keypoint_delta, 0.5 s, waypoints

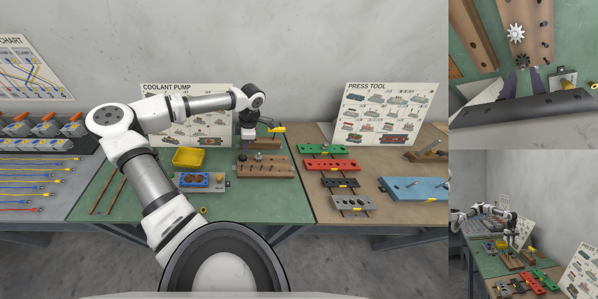R 84 462 424, 0 100 0, -1 0 -100, 28. Base. Head 0 49. Camera 576, 0 75 66, 100 0 0

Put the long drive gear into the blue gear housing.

R500545500501500500500501500 B500500500
